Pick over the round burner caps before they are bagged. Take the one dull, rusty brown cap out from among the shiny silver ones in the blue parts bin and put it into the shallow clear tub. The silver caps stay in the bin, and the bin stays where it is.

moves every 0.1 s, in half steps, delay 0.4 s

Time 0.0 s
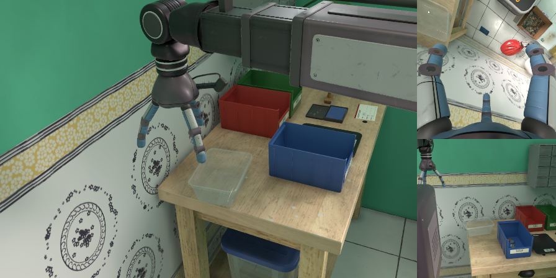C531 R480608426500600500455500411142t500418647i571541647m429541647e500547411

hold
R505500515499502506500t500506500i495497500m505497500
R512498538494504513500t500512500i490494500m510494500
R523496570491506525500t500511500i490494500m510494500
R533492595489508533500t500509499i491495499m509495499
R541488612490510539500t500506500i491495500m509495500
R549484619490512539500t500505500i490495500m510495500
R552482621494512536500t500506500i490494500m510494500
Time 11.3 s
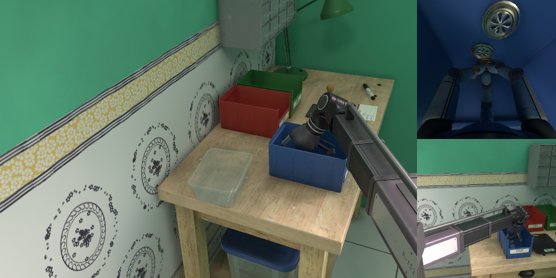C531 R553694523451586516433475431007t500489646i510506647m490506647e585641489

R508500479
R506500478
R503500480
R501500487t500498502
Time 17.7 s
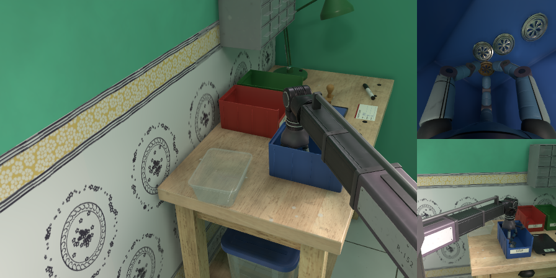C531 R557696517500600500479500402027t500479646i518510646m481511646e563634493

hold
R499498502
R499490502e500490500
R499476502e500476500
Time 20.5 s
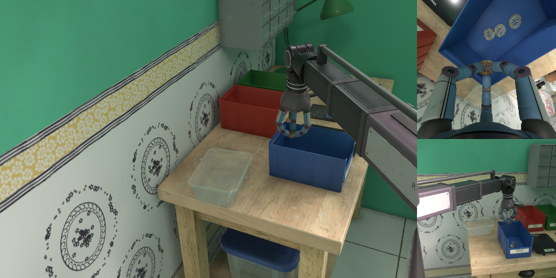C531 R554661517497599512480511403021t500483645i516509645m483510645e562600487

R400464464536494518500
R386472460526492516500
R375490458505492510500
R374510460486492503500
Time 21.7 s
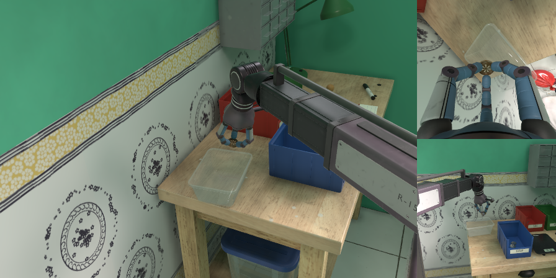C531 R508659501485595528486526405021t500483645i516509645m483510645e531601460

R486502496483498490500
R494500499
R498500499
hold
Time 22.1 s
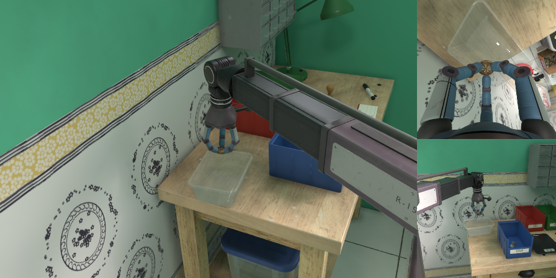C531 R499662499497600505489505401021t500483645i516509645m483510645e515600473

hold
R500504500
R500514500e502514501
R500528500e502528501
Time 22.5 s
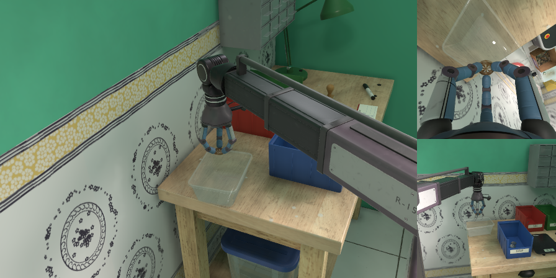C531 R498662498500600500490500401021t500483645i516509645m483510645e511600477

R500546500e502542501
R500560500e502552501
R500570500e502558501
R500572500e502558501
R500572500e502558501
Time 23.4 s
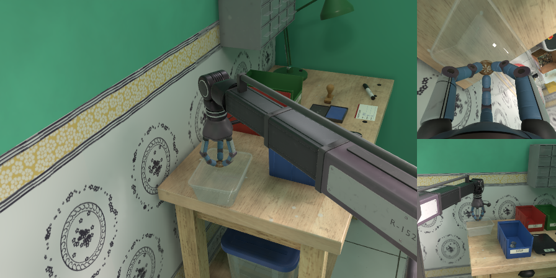C531 R498674498500600500490500401021t500483645i516509645m483510645e511611477

R500570500e502558501
R500566500e502558501
R500554500e502556501
R500538500e502538501
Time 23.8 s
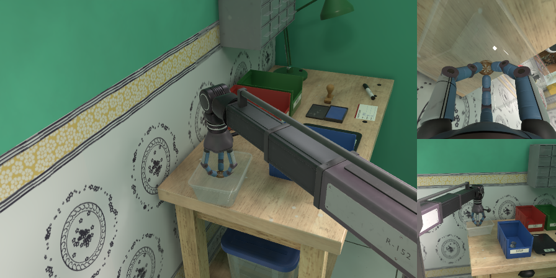C531 R498684498500600500490500401021t500483645i516509645m483510645e511621477

hold
hold
hold
hold
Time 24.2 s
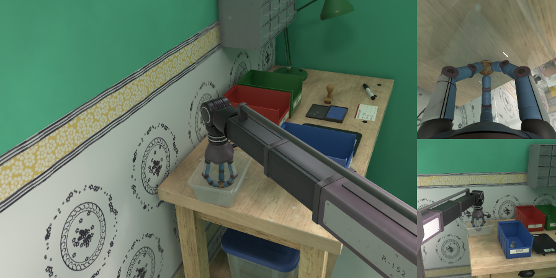C531 R498694498500600500490500401021t500483645i516509645m483510645e511631477

Rt500502499i497499498m504498498
Rt500496500i502501500m499501500
Rt500491501i506504501m494504501
Rt500490501i508505501m492504501
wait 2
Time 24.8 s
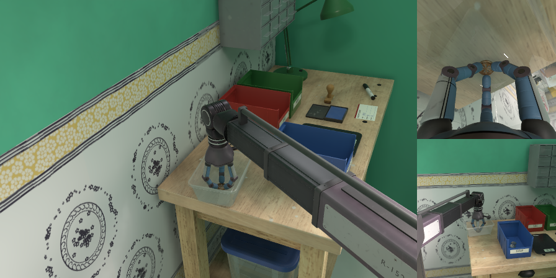C531 R498695498500600500490500401021t500483645i516509645m484510645e511634477

hold
hold
hold
R500498500
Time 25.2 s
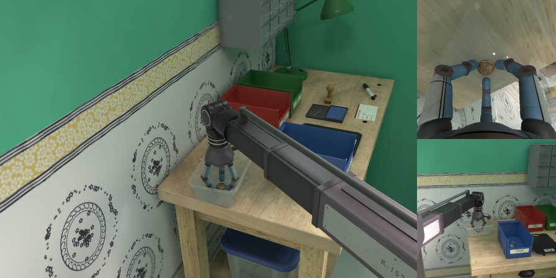C531 R498695498500600500490500401038t500473646i523513646m477513646e511634477

R500490500e502490501
R500476500e502476501
R500458500e502460501
R500440500e502448501
R500430500e502442501
R500430500e502442501
R500428500e502442501
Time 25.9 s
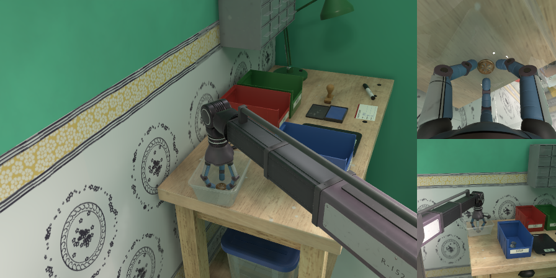C531 R498694498500600500490500401040t500472646i524514646m476514646e511632477

R500430500e502442501
R500430500e502442501
R500430500e502442501
R500438500e500442500
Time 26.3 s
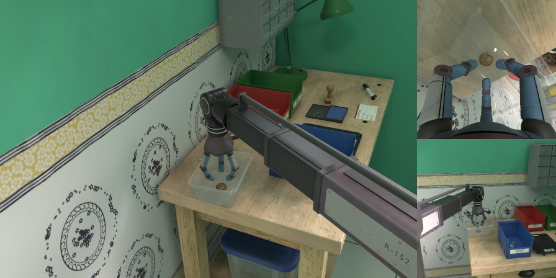C531 R498685498500600500490500401040t500472646i524514646m476514646e511623477

R500454500e500454500
hold
hold
hold
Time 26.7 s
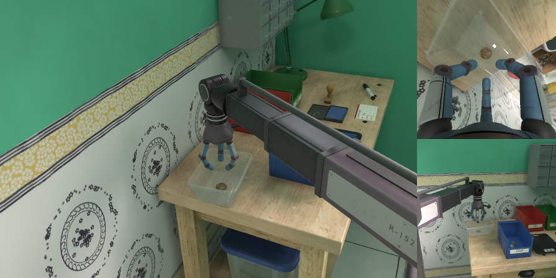C531 R498675498500600500490500401040t500472646i524514646m476514646e511613477

R504500493507500504500t500497500i502501500m498502500
R509498482515500509500t500492500i507504500m493504500
R515494472524500515500t500487500i511507500m489507500
R519490465531500519500t500484500i514508500m485508500
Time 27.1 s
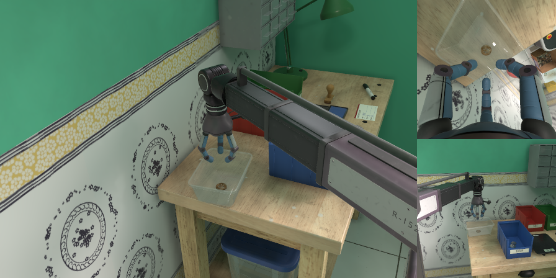C531 R498669498500600500490500401040t500472646i524514646m476514646e511607477

R522486464534500521500t500483500i516509500m484509500
R523482463536500522500t500482500i516509500m484510500
R524478461536500522500t500482500i517510500m484510500
R524472461534500521500t500482500i516510500m484510500
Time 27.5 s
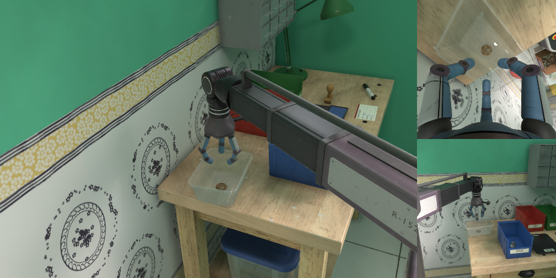C531 R499669496496600507490507401054t500465646i530517646m470517646e515607470

R523468463534500521500t500485500i516509500m484509500
R520464463534500521500t500481500i516509500m484509500
R517466468529500518500t500487500i512507500m488507500
R514470473522500514500
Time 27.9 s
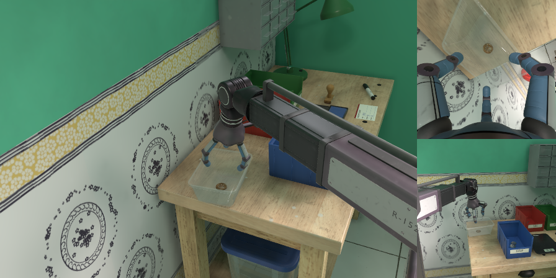C531 R503666491484595526488525404097t500443647i549528647m451528647e525607453

R509482485514500508500t500498500
hold
hold
hold
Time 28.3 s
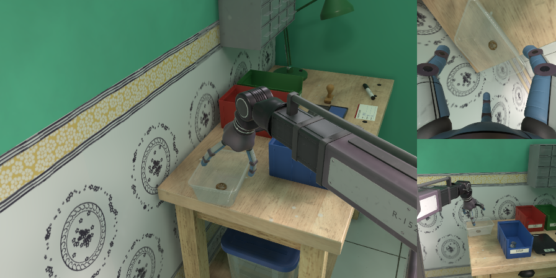C531 R506660485473586544484541410142t500420647i569540647m431540647e535607436

hold
hold
hold
hold
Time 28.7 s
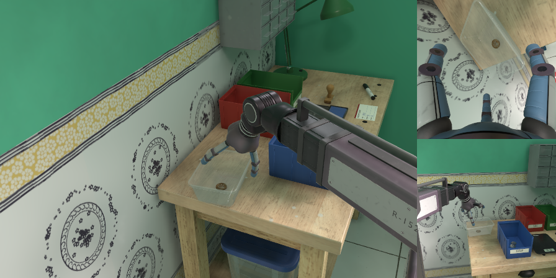C531 R507658483470582549482546413142t500418647i571541647m429541647e538607432

hold
hold
hold
hold
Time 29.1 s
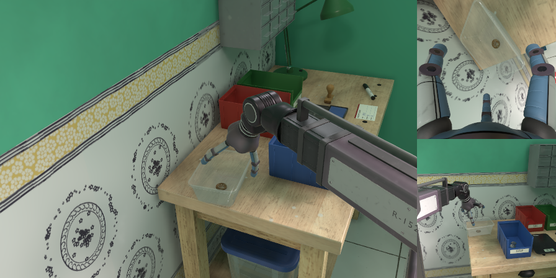C531 R507658483470582549482546413142t500418647i571541647m429541647e538607432

hold
hold
hold
hold
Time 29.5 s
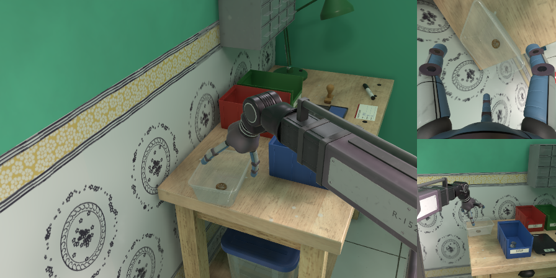C531 R507658483470582549482546413142t500418647i571541647m429541647e538607432

done
